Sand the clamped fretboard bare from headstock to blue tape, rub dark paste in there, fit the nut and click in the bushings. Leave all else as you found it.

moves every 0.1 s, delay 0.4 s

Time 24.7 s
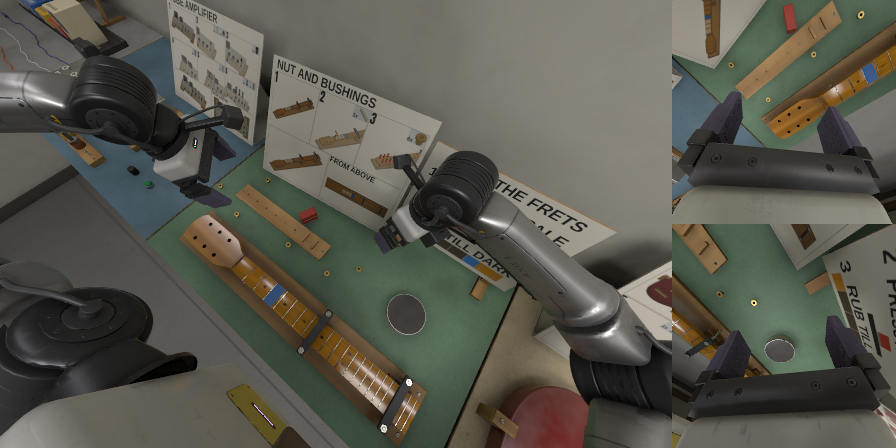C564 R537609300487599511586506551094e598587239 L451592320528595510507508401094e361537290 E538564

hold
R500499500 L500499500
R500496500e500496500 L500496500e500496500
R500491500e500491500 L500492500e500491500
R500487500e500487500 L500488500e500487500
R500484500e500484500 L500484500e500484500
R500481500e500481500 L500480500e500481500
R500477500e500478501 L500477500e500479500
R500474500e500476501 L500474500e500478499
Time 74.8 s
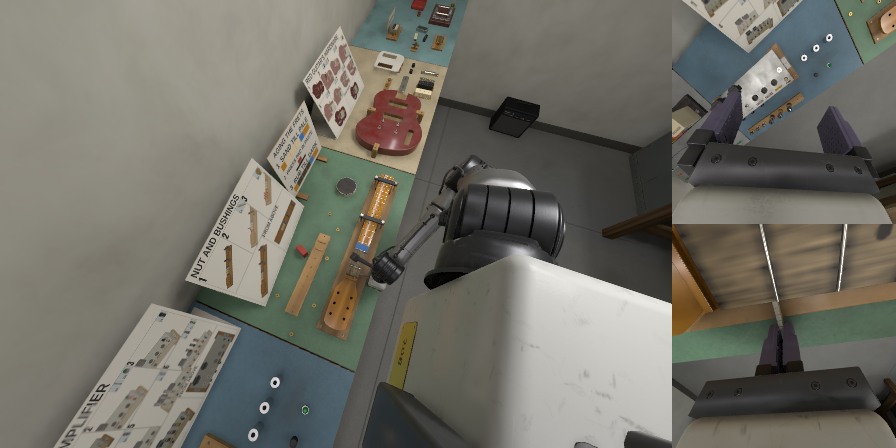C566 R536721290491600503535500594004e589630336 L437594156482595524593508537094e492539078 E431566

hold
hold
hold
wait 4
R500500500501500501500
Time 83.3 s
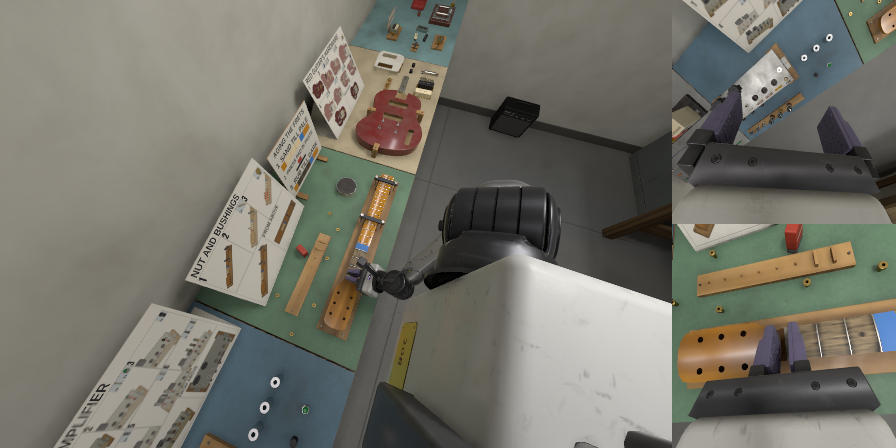C566 R513707290426561527535500594013e602634319 L437594156482595524593508537094e492539078 E431566

R477485485498495492500
R467492479497493489500
R461500475497492488500
R461505475497492488500
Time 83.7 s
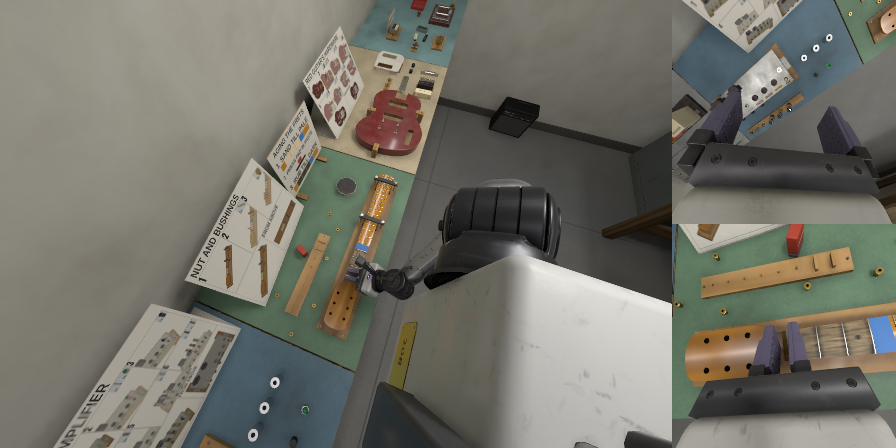C566 R511702289428565526533499594021e601634322 L437594156482595524593508537094e492539078 E431566

R463511475497493488500
R464516475497493489500
R467520477497493490500
R471522481497494490500
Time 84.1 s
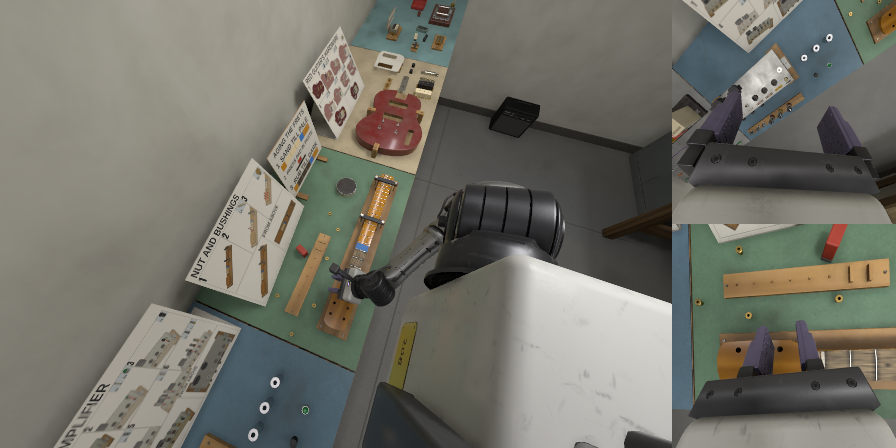C566 R497700280436575517524498597030e590641322 L437594156482595524593508537094e492539078 E431566

R481519487498495493500
R490514493499497496500
R498508498
R499503500500500499500
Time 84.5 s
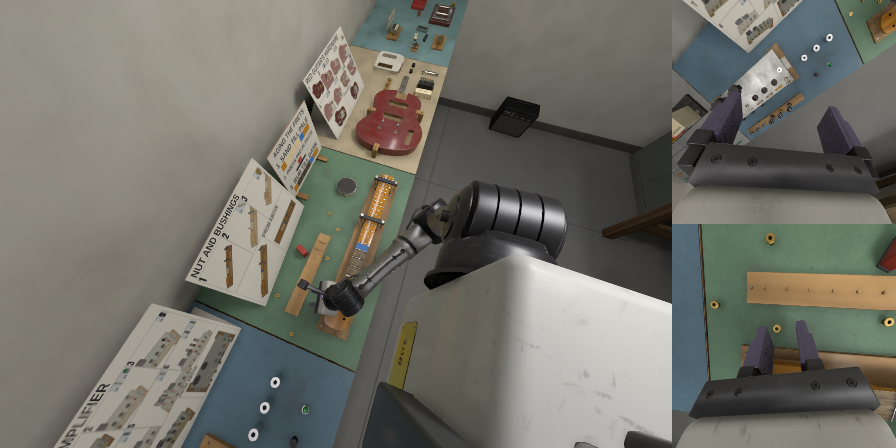C566 R482708270448585508513499599030e571651317 L437594156482595524593508537094e492539078 E431566

hold
hold
R500503500500500500494
R500508500
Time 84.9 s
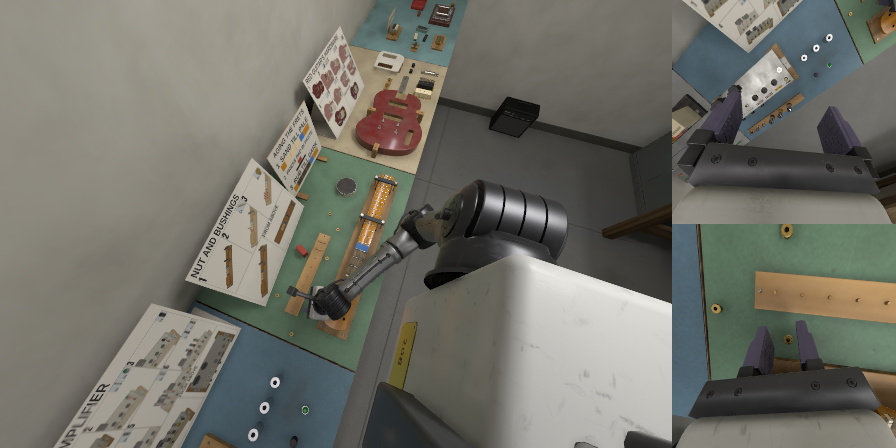C566 R478713267453588505510500600030e563654314 L437594156482595524593508537094e492539078 E431566

R500514500
R500517500
R500513500
R500507500e502502496
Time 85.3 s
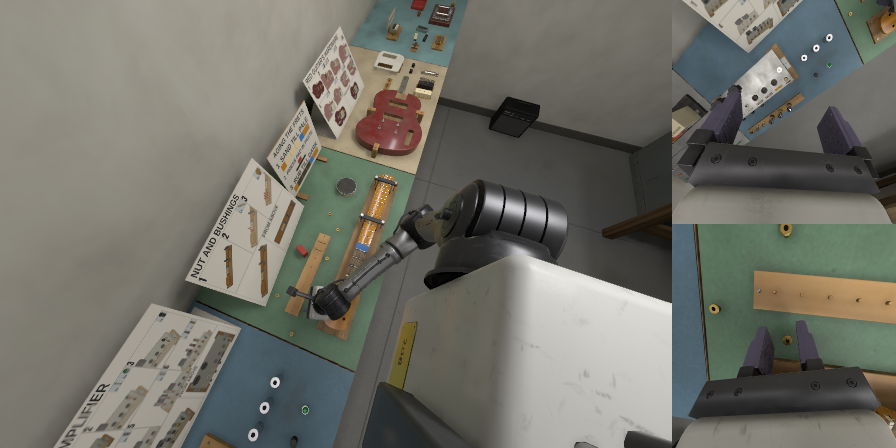C566 R478714267454588505510500600030e562654314 L437594156482595524593508537094e492539078 E431566

R500503500
hold
hold
R500500500500500500476
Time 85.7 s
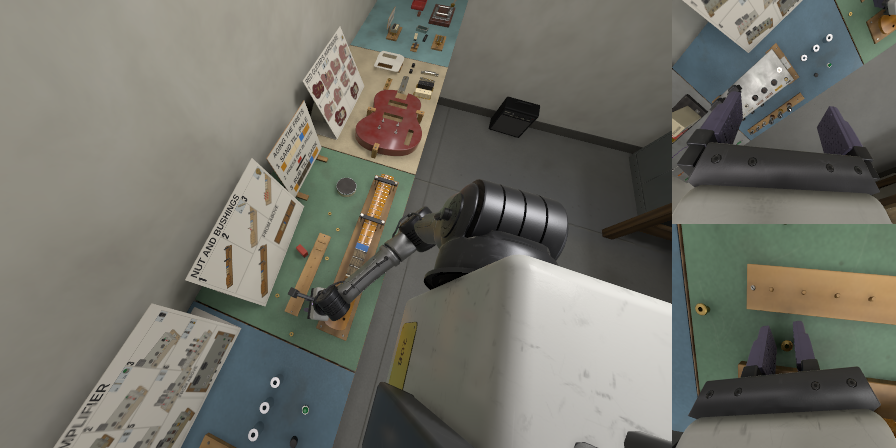C566 R478720267453588505510500600024e562655312 L437594156482595524593508537094e492539078 E431566

hold
hold
hold
hold
hold
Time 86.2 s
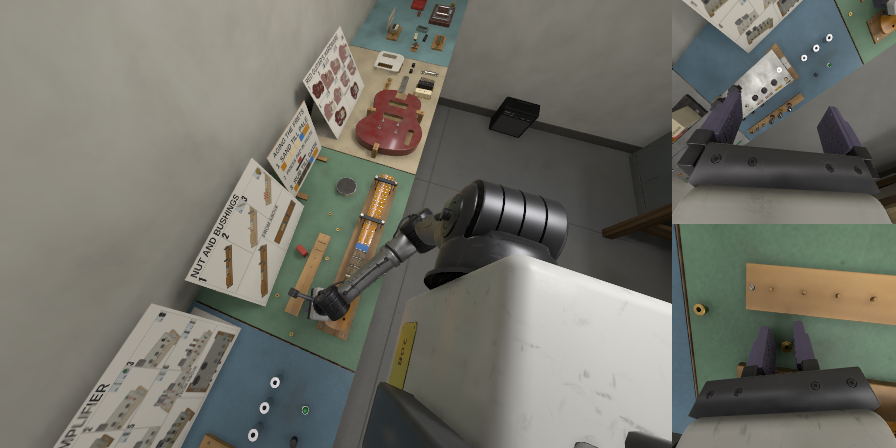C566 R478720267453588505510500600024e562655311 L437594156482595524593508537094e492539078 E431566

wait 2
R501496500
R501490500
R505480498
R511471495
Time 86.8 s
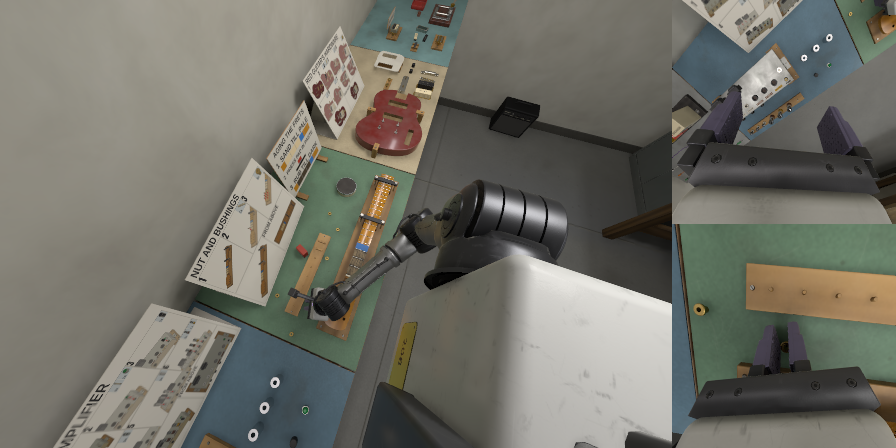C566 R478720267453588505510500600014e562655311 L437594156482595524593508537094e492539078 E431566

R524468489
R536471485
R544482481e534493495
R544493481e535493491
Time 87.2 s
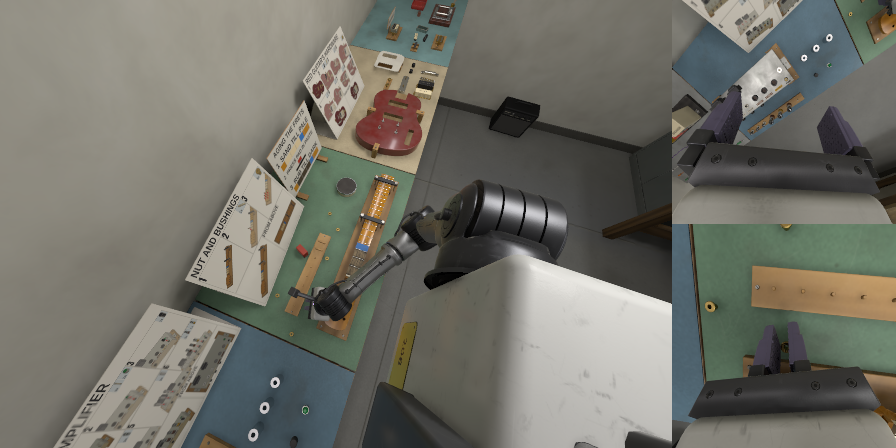C566 R480714266453588505510500600014e563654313 L437594156482595524593508537094e492539078 E431566

R536503483
R523509489
R511510495
R504507498
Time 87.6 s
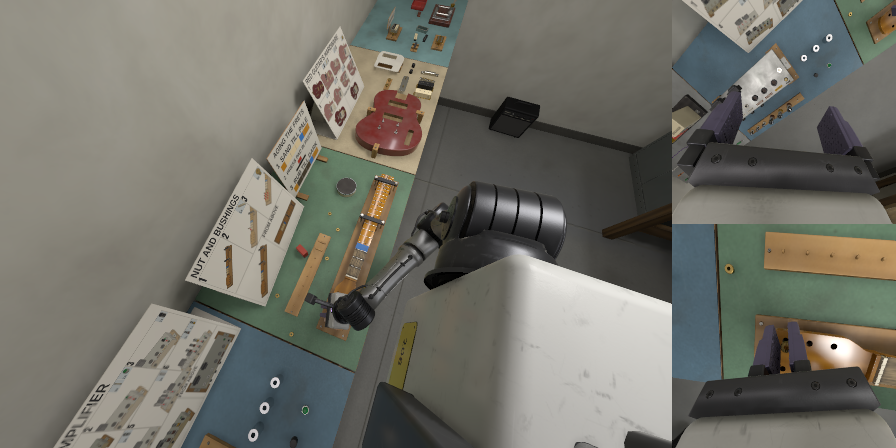C566 R498704259453588505510500600014e578651312 L437594156482595524593508537094e492539078 E431566

R501504500
hold
hold
hold
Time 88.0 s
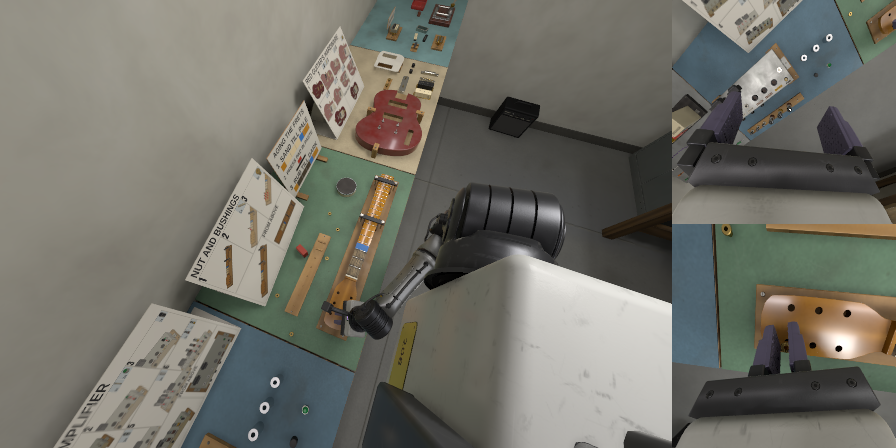C566 R504707256453588505510499600014e582650311 L437594156482595524593508537094e492539078 E431566

R499501500
R499502500
R499503499
R500504500
R500504500
R500504500
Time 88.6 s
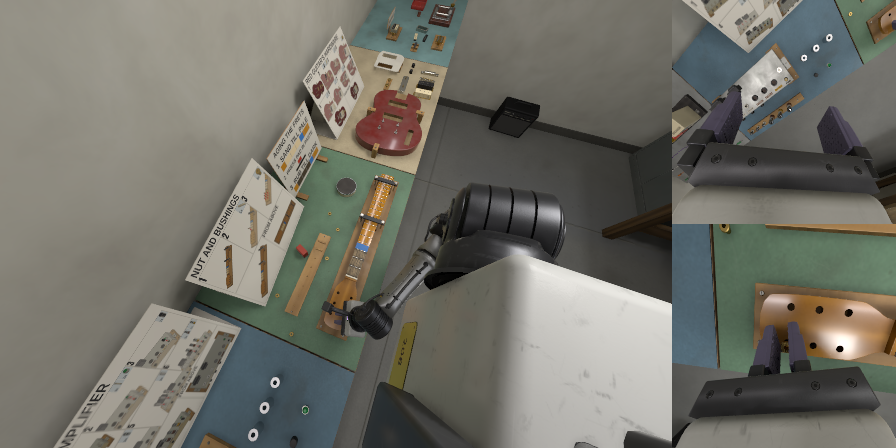C566 R504708256453588505510500600014e582650311 L437594156482595524593508537094e492539078 E431566

R500503500
hold
hold
hold
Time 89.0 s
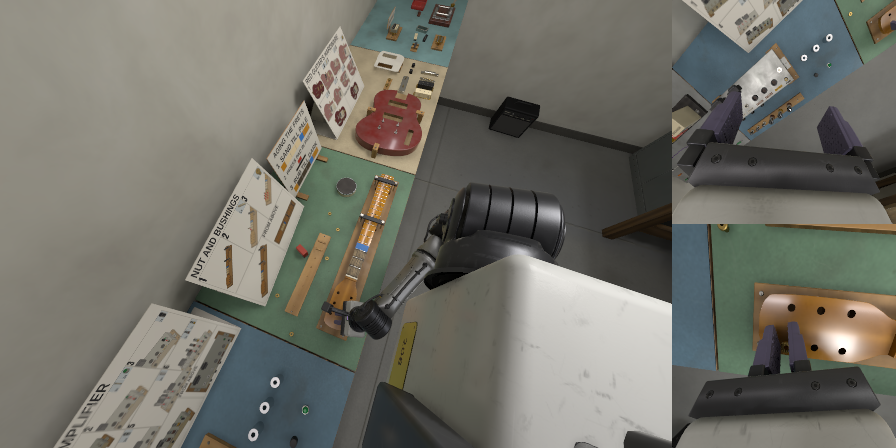C566 R504709256453588505510500600014e582651310 L437594156482595524593508537094e492539078 E431566

R500500500500500500510
R500500500499500500507
hold
R500500500500500500500
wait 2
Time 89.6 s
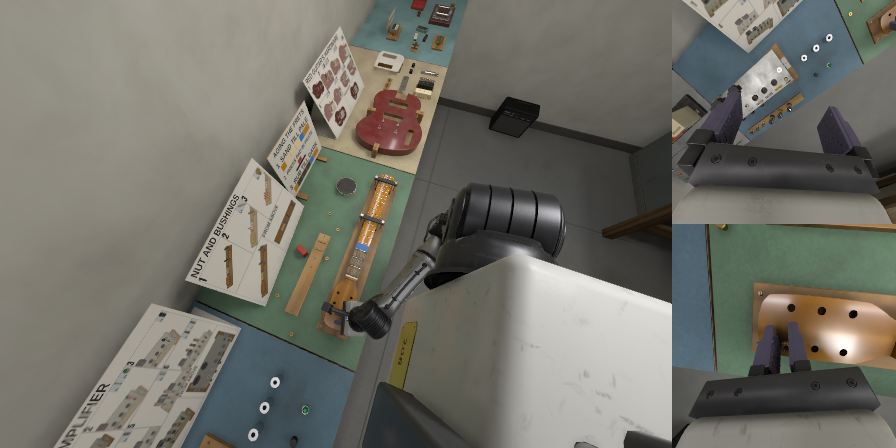C566 R504710256453588505510500600014e582651310 L437594156482595524593508537094e492539078 E431566

R500499500
R499496500
R499495500500500500479
R499496500
R500498500
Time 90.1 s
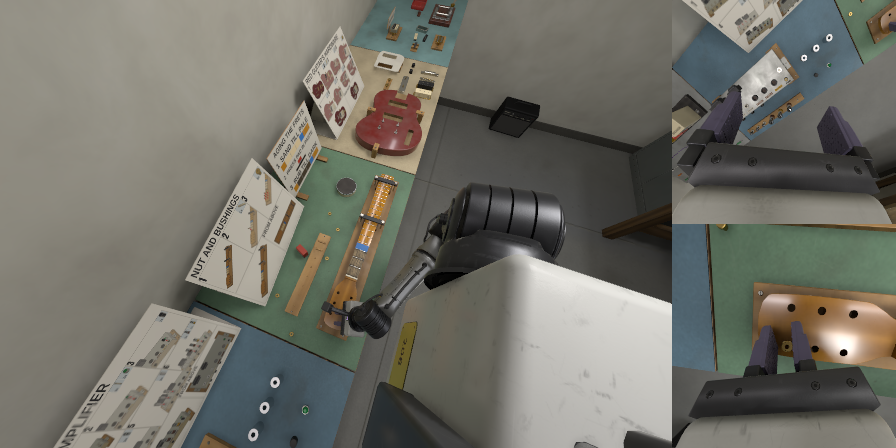C566 R504710256453588504510500600021e582651310 L437594156482595524593508537094e492539078 E431566

R500499500
R500501500
R500503500
R500505500
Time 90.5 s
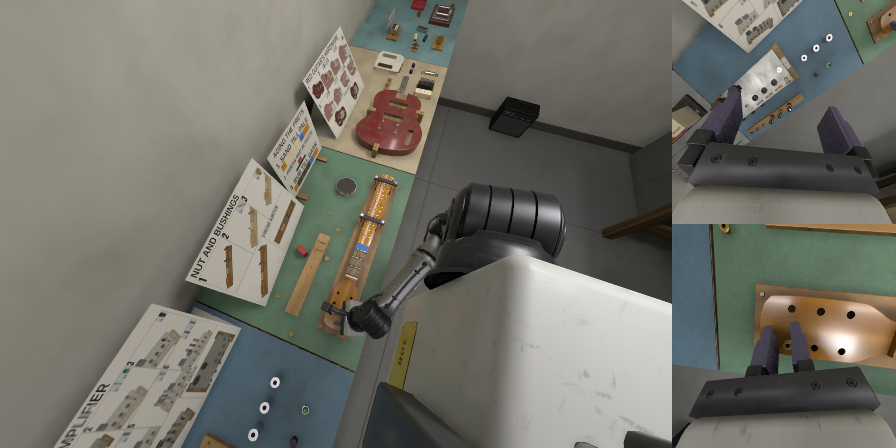C566 R504708256453588504510500600014e582650311 L437594156482595524593508537094e492539078 E431566

R501507500
R502508501
R503510501
R503512501
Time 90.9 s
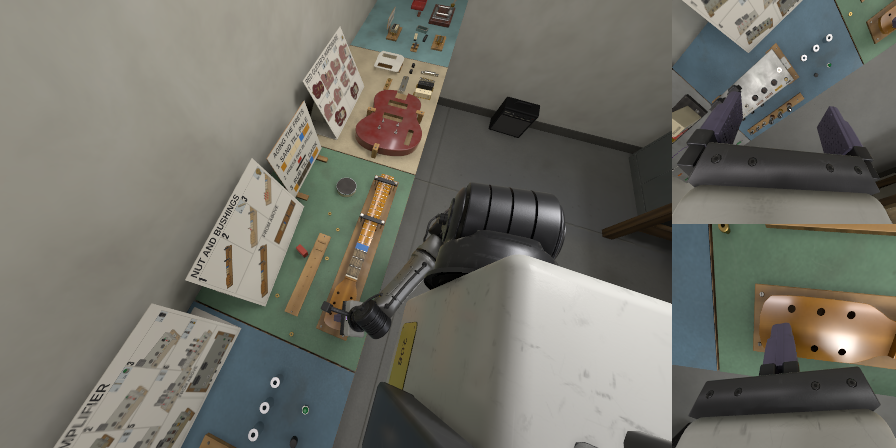C566 R504709256453588504510500600000e582651311 L437594156482595524593508537094e492539078 E431566

R504513501
R503514502
hold
hold
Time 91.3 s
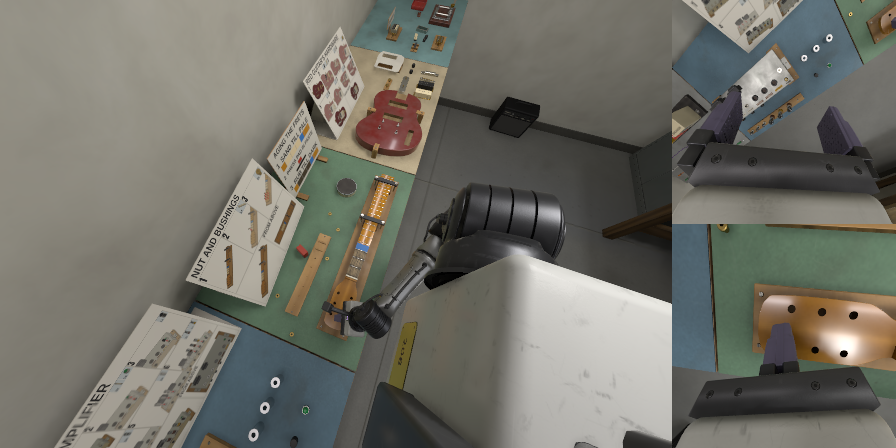C566 R504710256453588504510501600000e582651310 L437594156482595524593508537094e492539078 E431566

R503510501
R502505501501500499530
R500495500501499499500
R495486498501497500500
R479479494500492502500
R464480490499488503500
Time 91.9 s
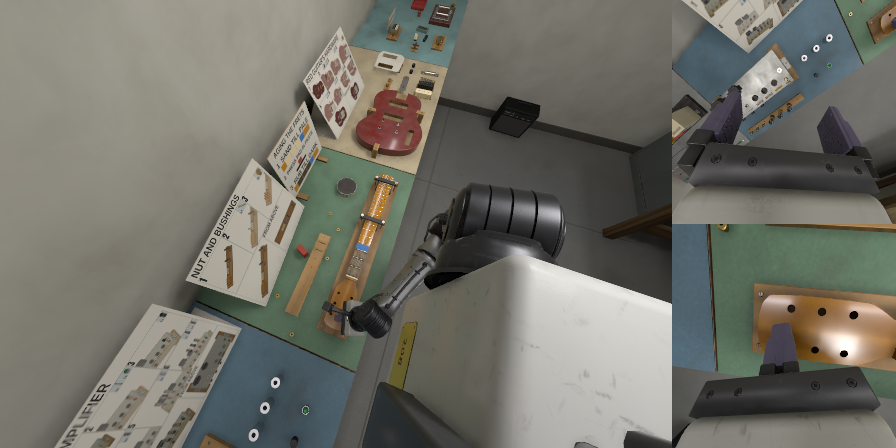C566 R504710256453588504510501600000e582650311 L437594156482595524593508537094e492539078 E431566

R453488486499485503500
R449497484500484503500e455511498
R449505484500483503500e453509497
R451510484499483503500e452506498
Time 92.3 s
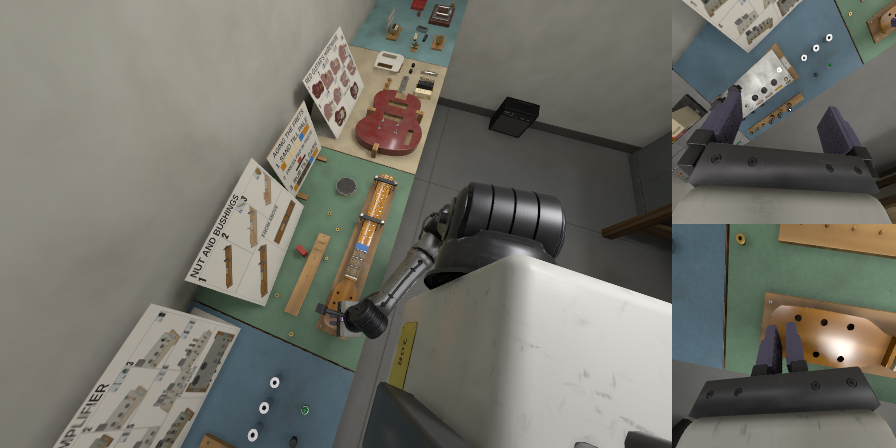C566 R496703253451587499499501600019e574652313 L437594156482595524593508537094e492539078 E431566

R453515486499485503500
R459519488499486503500
R472519491499490502500
R485515496500494501500
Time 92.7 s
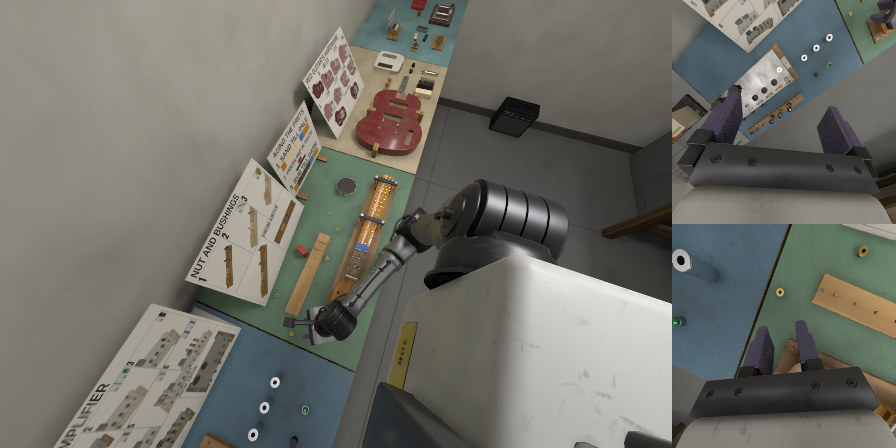C566 R477704247449585488477500597030e559655312 L437594156482595524593508537094e492539078 E431566

R495509498500497501500
hold
hold
hold
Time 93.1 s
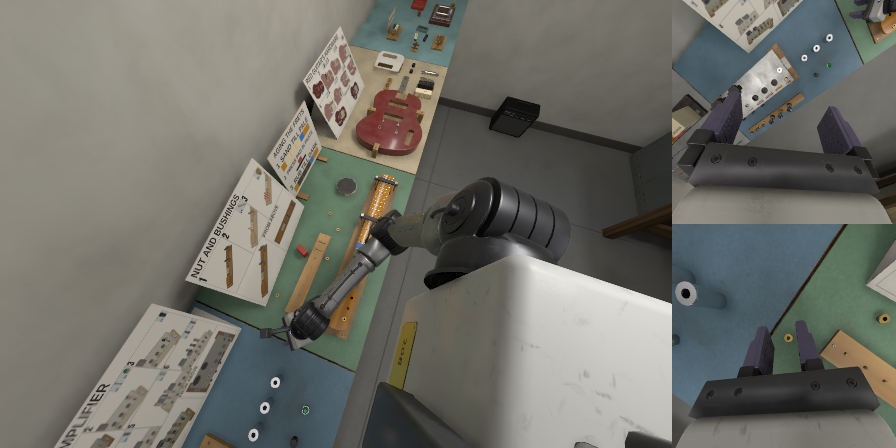C566 R461711242449583478460500592030e542656310 L437594156482595524593508537094e492539078 E431566

hold
hold
hold
R501501499
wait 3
R500504501500500500494
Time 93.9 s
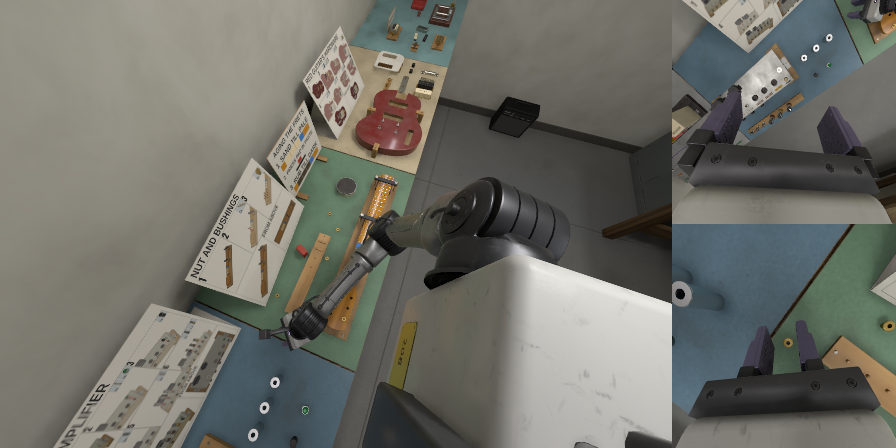C566 R461712242449583477459500591030e540656310 L437594156482595524593508537094e492539078 E431566

R500509501
R500514500
R500516500
R500513500
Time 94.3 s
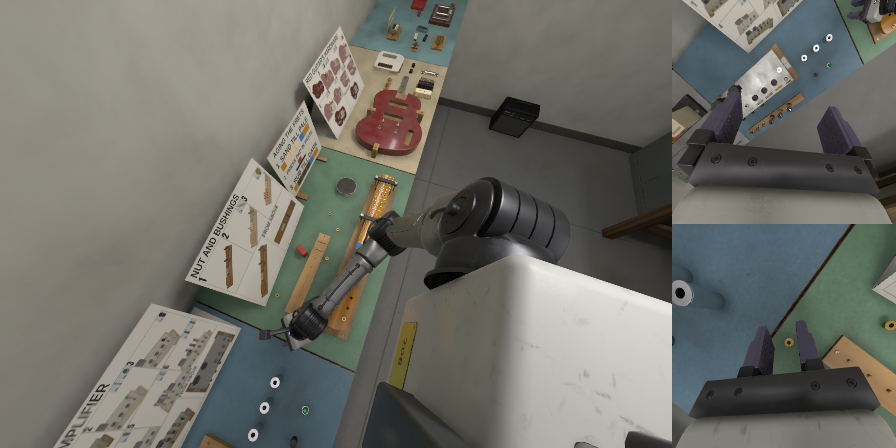C566 R461713242449583477459500591030e540656309 L437594156482595524593508537094e492539078 E431566

R500508500
hold
hold
R500500501500500500476
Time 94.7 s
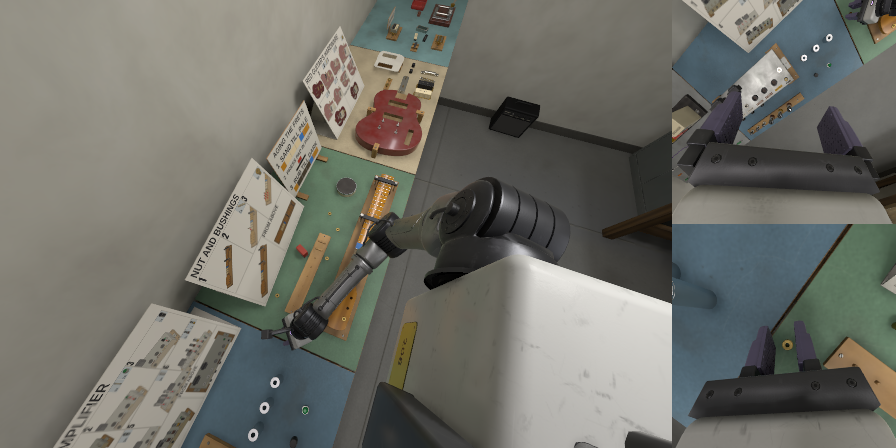C566 R461718242449583477459500591024e540657308 L437594156482595524593508537094e492539078 E431566

hold
hold
hold
hold
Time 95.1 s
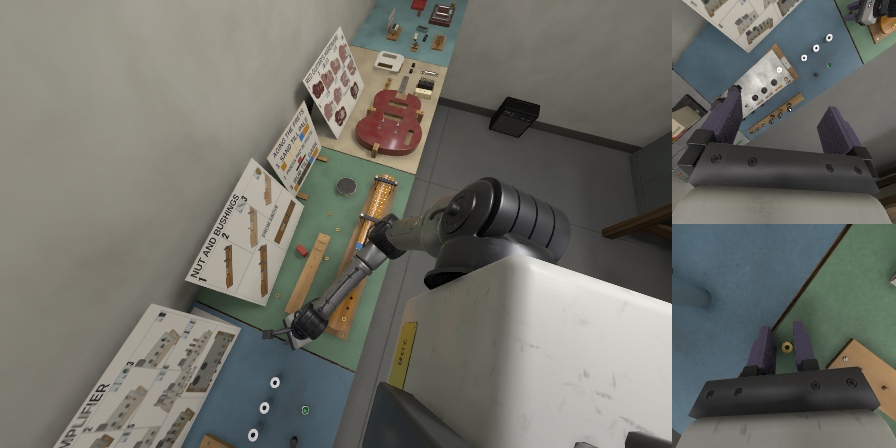C566 R461720242449583477459500591020e540657307 L437594156482595524593508537094e492539078 E431566

hold
R500496500
R500491500
R504481502e506498506
R509472504e511496512
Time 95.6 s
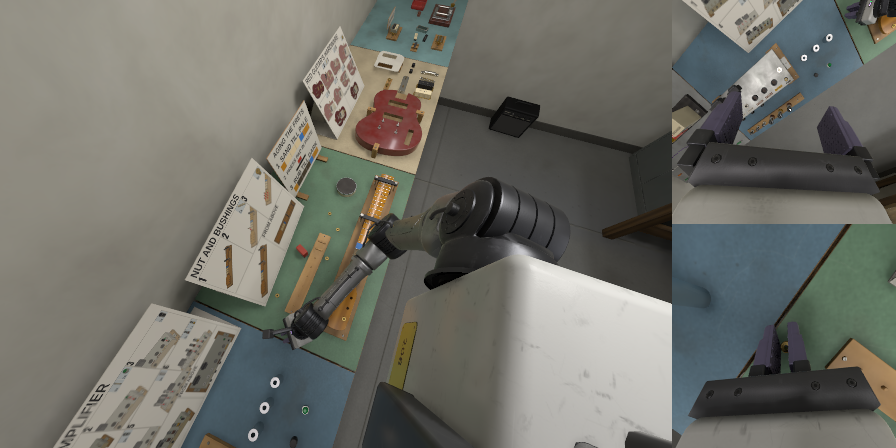C566 R461720242449583477459500591013e540657307 L437594156482595524593508537094e492539078 E431566

R521469510e518493520
R532470516e527490526
R541477520e535487527
R545486521e538485526
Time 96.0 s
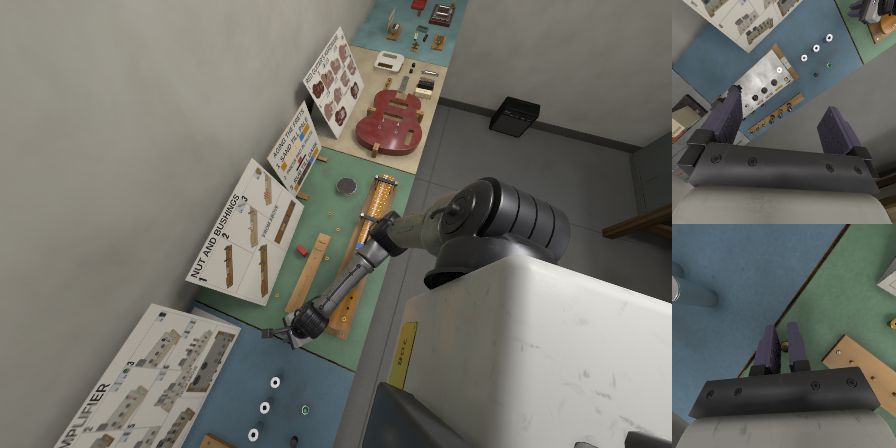C566 R462714243449583477459500591013e541656309 L437594156482595524593508537094e492539078 E431566

R545496521e539483524
R542504520e536483520
R531510515e526487512
R520513509e516493506
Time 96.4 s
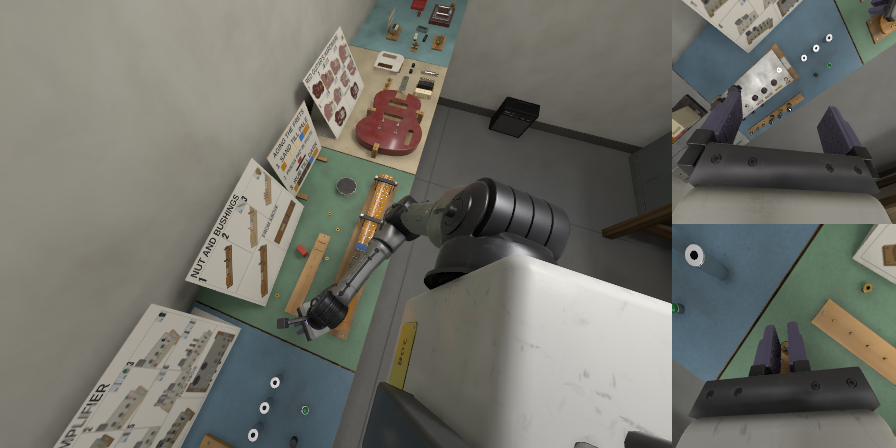C566 R476703250449583477459500591013e552652319 L437594156482595524593508537094e492539078 E431566

R509511504e508498501
R503508502
hold
hold
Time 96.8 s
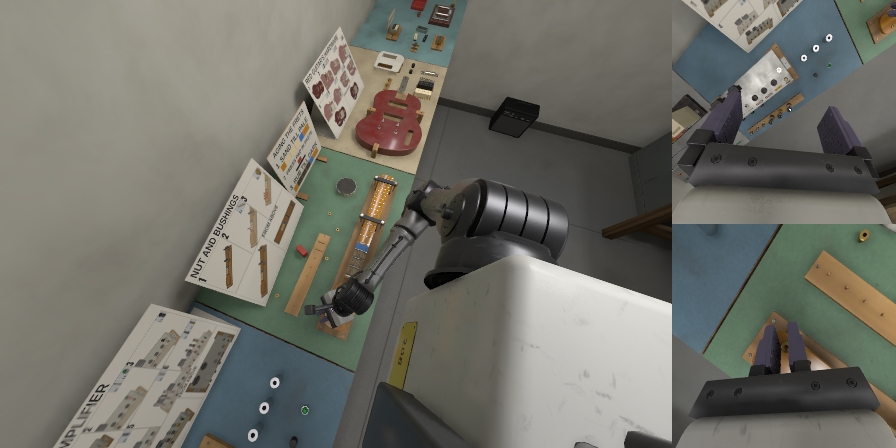C566 R493705258449583477459500591013e568645328 L437594156482595524593508537094e492539078 E431566

hold
hold
R500502499
R501504499
R501504500
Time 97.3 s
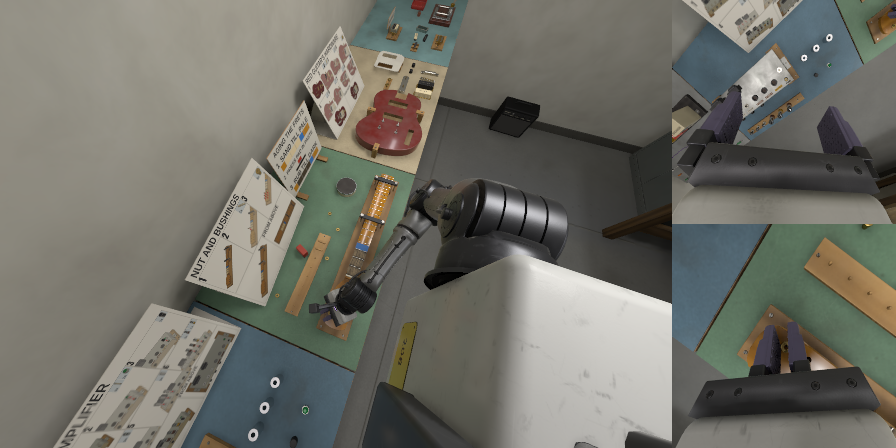C566 R493707258449583477459500591013e568645328 L437594156482595524593508537094e492539078 E431566

R500504501
R500504500
R500503499
R500502500
hold
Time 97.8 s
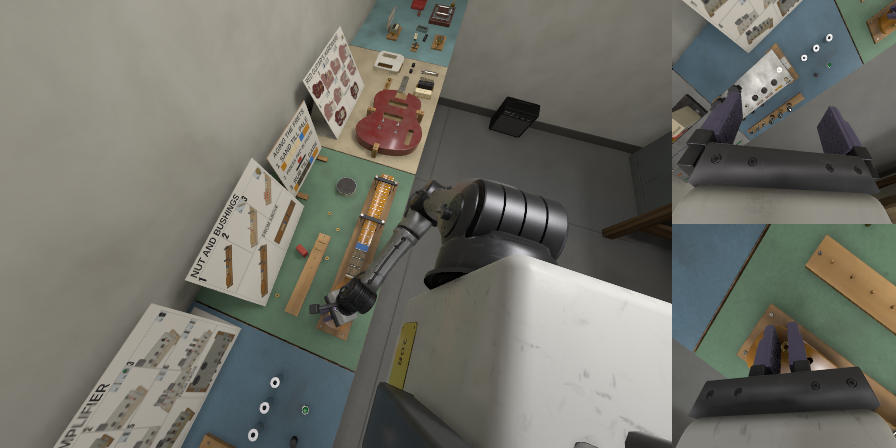C566 R494709258449583477459500591013e568645327 L437594156482595524593508537094e492539078 E431566

hold
hold
R500500500500500500510
R500500500500500500508
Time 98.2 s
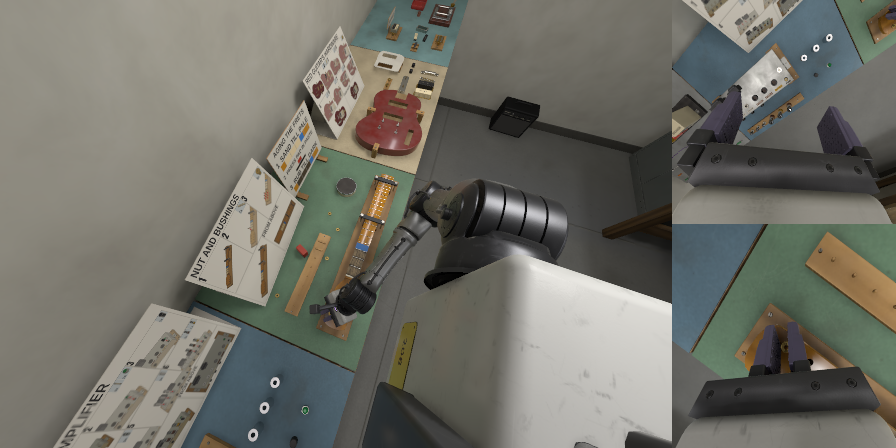C566 R494710258449583477459500591013e568646327 L437594156482595524593508537094e492539078 E431566

hold
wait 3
R500498500
R499495499
R499495500500500500479
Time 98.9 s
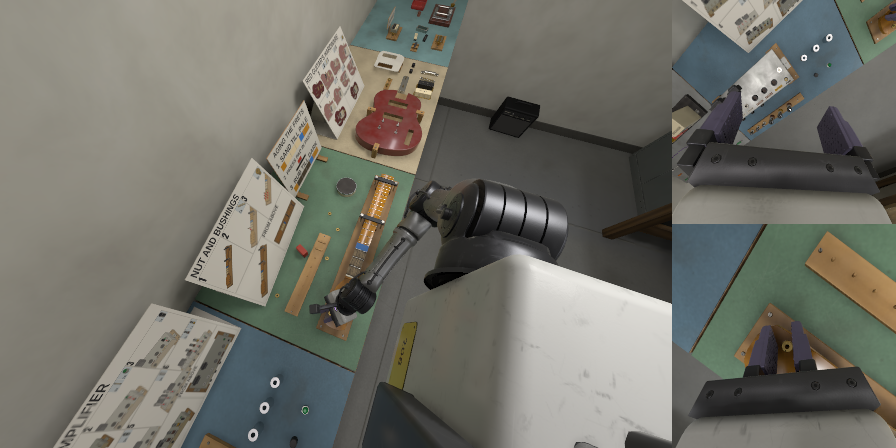C566 R494710258449583477459500591021e568646327 L437594156482595524593508537094e492539078 E431566

R499496500
R500498500
hold
R500501500
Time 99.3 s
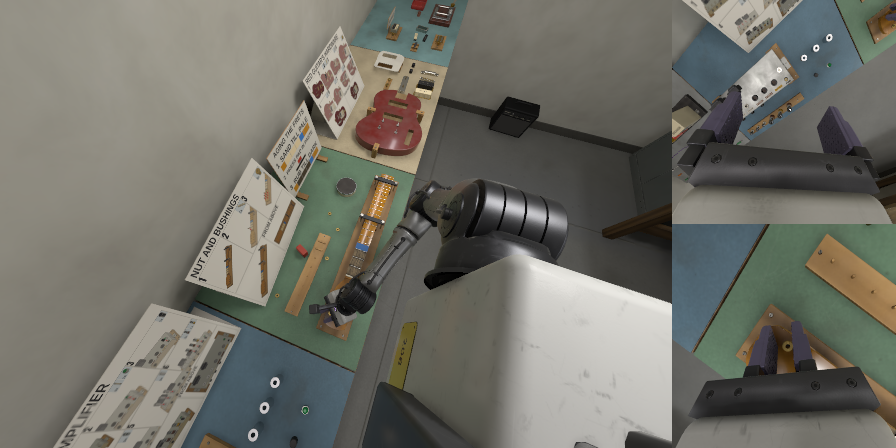C566 R493709258449583477459500591017e568645327 L437594156482595524593508537094e492539078 E431566

R500503500
R501505500
R502507500
R502508501
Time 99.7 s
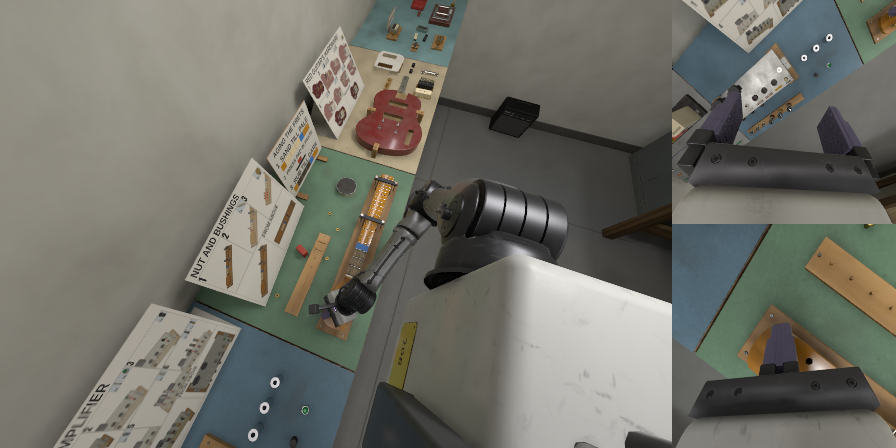C566 R493708258449583477459500591000e568645328 L437594156482595524593508537094e492539078 E431566

R502511501
R503513501
R503514501
hold
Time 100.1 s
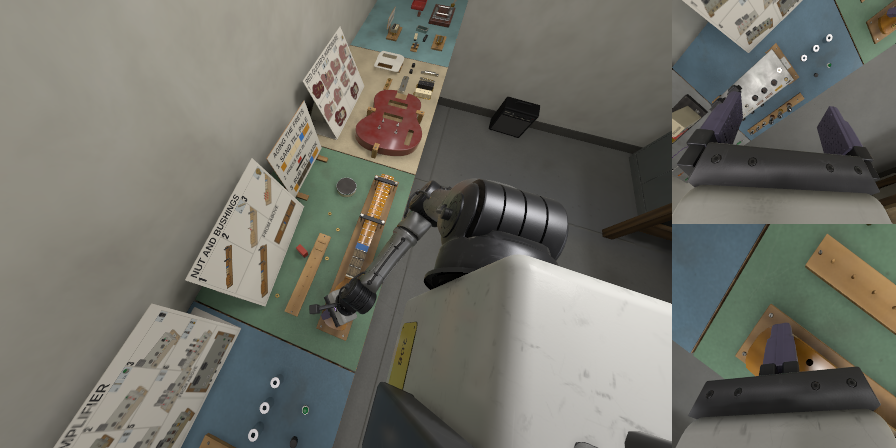C566 R493709258448582477459500591000e568645327 L437594156482595524593508537094e492539078 E431566

hold
R503511501
R502507501501500498530
R500498501
R497489501500500500500
R484481504499500502500
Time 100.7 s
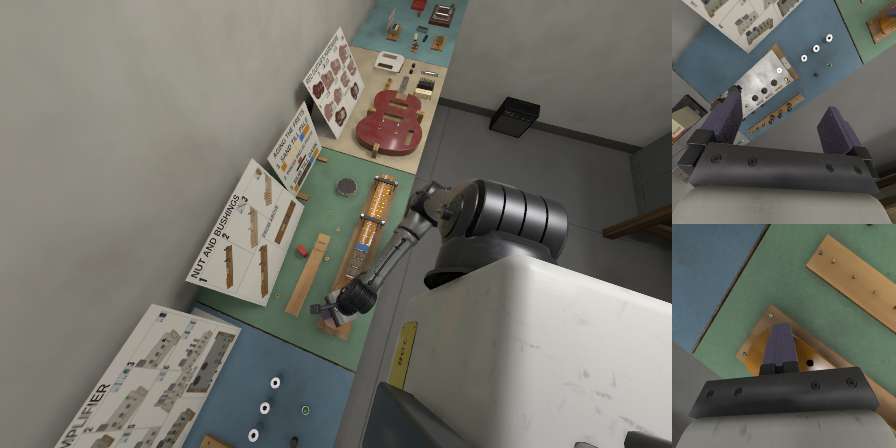C566 R494710258448582476458500591000e569645327 L437594156482595524593508537094e492539078 E431566

R472480509499500503500
R461485513498500505500e480498507
R456493515498500505500e477499505
R454499515498500505500e473500503
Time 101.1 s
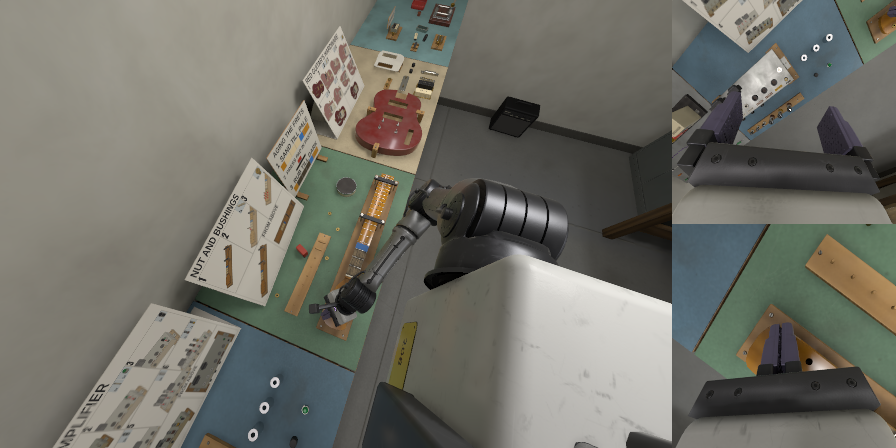C566 R493707258449583476458500591006e567645328 L437594156482595524593508537094e492539078 E431566

R453503515498500505500e472500502
R455508515497500505500
R456511515497500505500
R458515515498500505500
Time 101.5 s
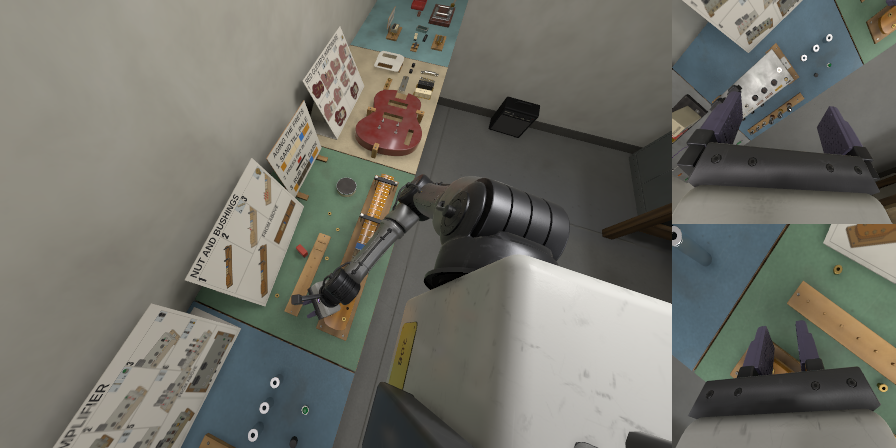C566 R478702263444579474459500591030e559644331 L437594156482595524593508537094e492539078 E431566

R463518512499500504500e470499497
R475517508499500503500e477499497
R486513505499500502500
R496507502
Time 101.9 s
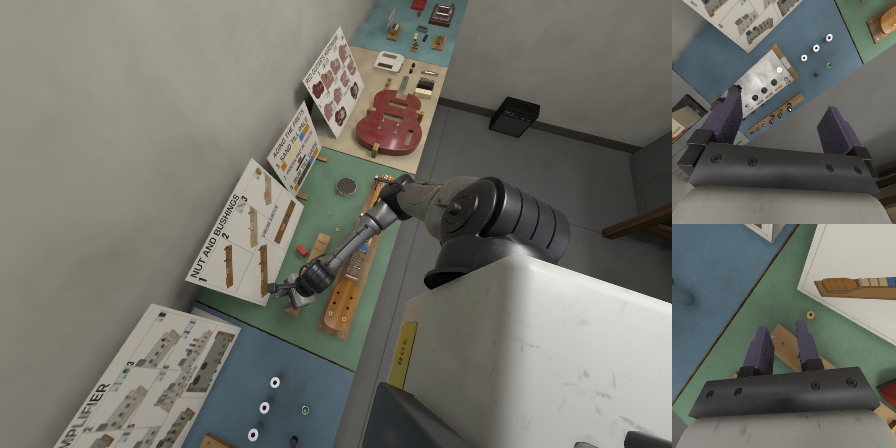C566 R455705270438573471459501591030e543644331 L437594156482595524593508537094e492539078 E431566

R499502500
hold
hold
R501504500500500500494
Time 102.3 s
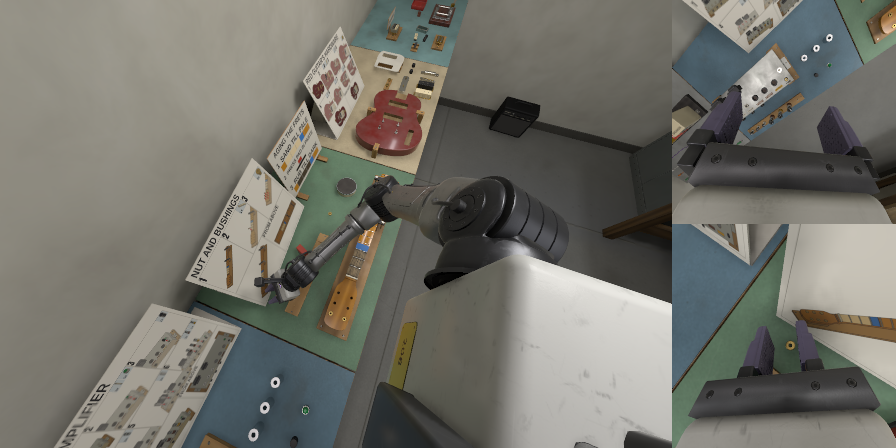C566 R446712273435570470458500591030e536644330 L437594156482595524593508537094e492539078 E431566

R501509500
R501514500
R500517500
R500514500
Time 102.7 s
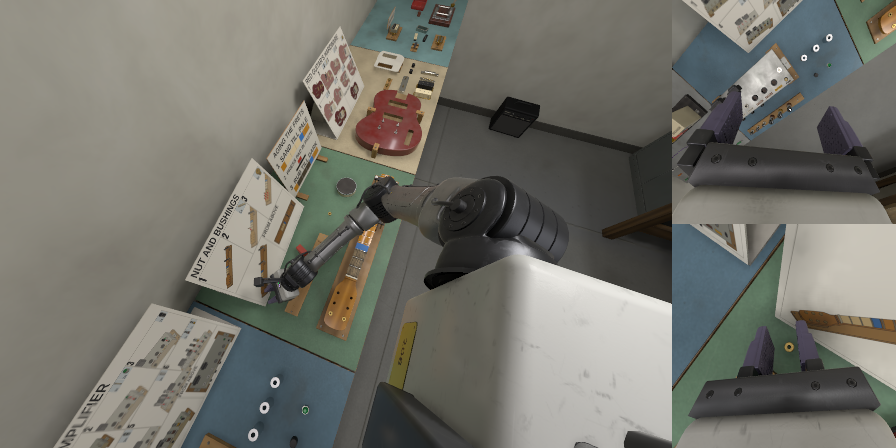C566 R445713273435570470458500591030e536645329 L437594156482595524593508537094e492539078 E431566

R500508500
hold
hold
R500500500500500500476
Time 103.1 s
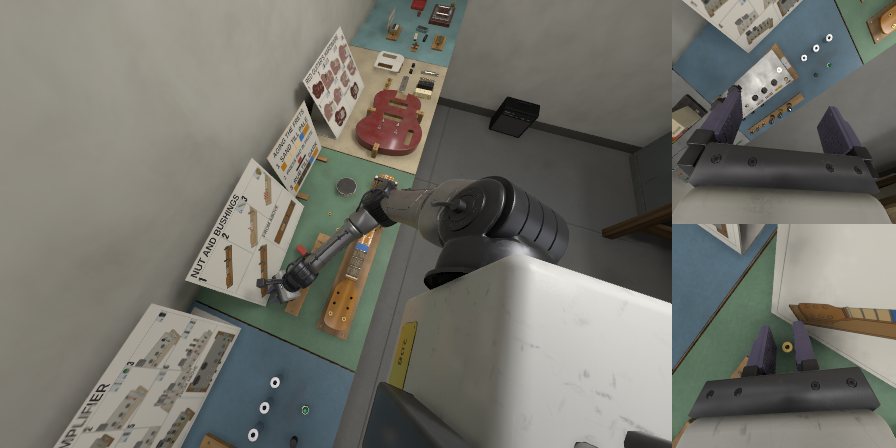C566 R446718273435570470458500591024e535646327 L437594156482595524593508537094e492539078 E431566

hold
hold
hold
hold
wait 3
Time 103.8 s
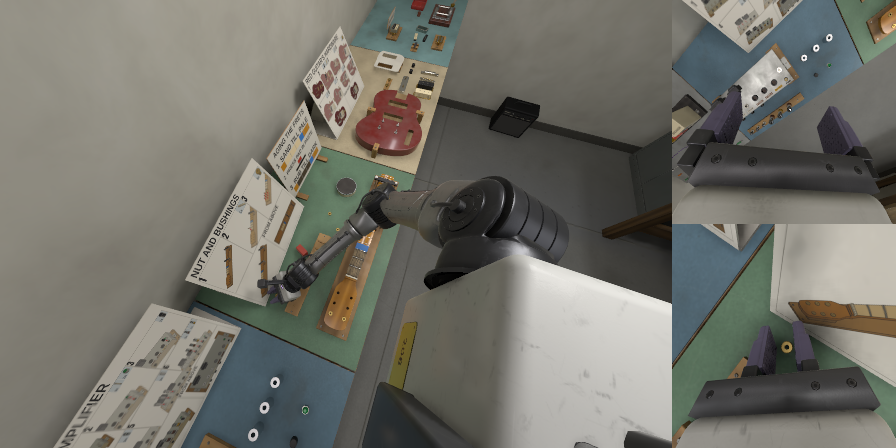C566 R446720273435570470458500591023e535647326 L437594156482595524593508537094e492539078 E431566

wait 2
R500496500
R501491500
R507481499
R515474497
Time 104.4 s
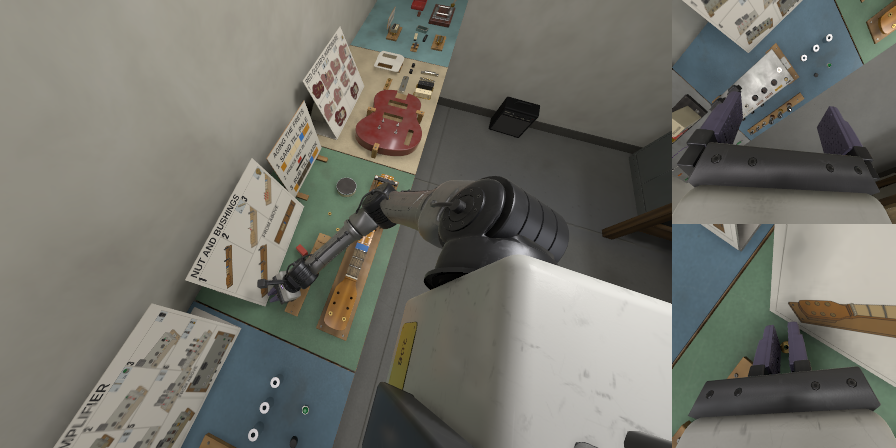C566 R446720273435570470458500591014e535647326 L437594156482595524593508537094e492539078 E431566

R529471495
R540473492e540496510
R548479491
R551485490
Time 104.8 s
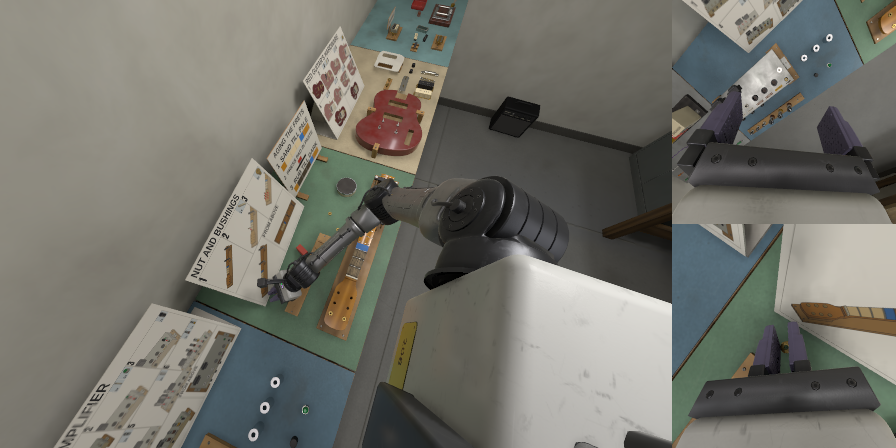C566 R448714273435570470458500591014e537645328 L437594156482595524593508537094e492539078 E431566

R552490490
R553494490
R554497490
R553500490
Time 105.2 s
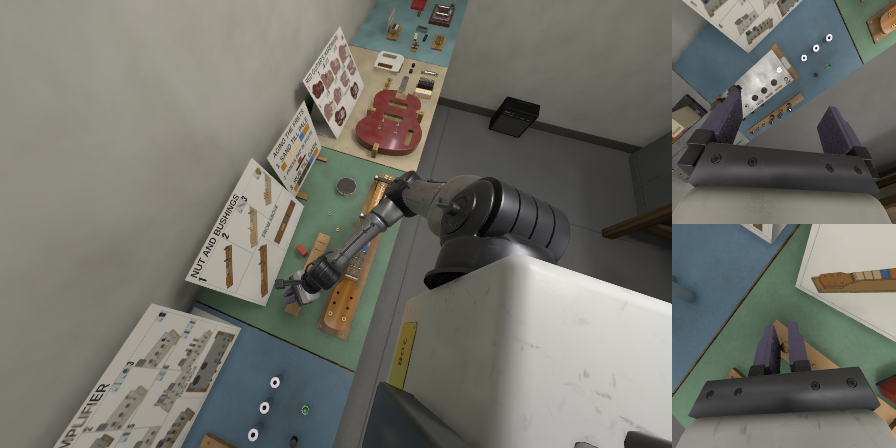C566 R466703270435570470458500591014e552643333 L437594156482595524593508537094e492539078 E431566

R550505490e545493488
R546509491e542493486
R536511493e531495487
R523512496e519498490
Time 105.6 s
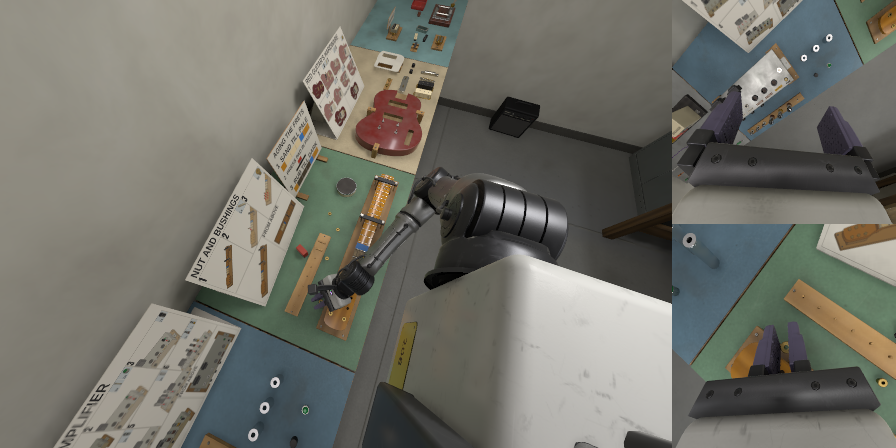C566 R489701266435570470458500591014e571640334 L437594156482595524593508537094e492539078 E431566

R510510498e508501493
R503507499e502501495
R500504500e500501498
Re500501499
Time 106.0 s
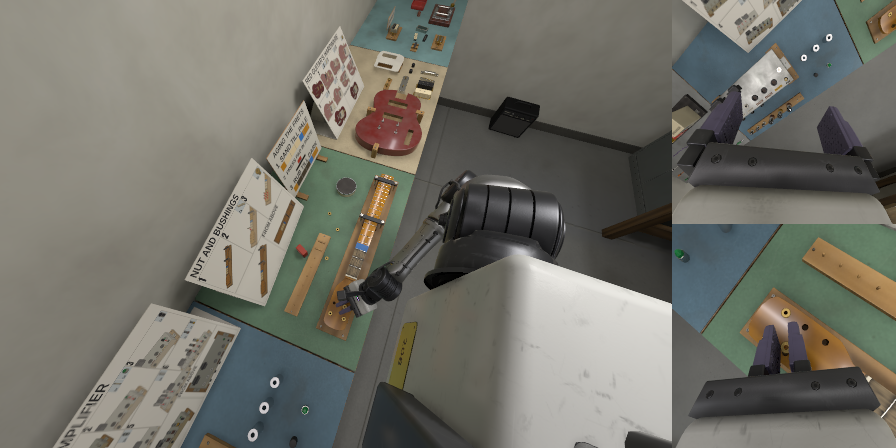C566 R507704263435570470458500591014e588636329 L437594156482595524593508537094e492539078 E431566

hold
hold
hold
R499501500
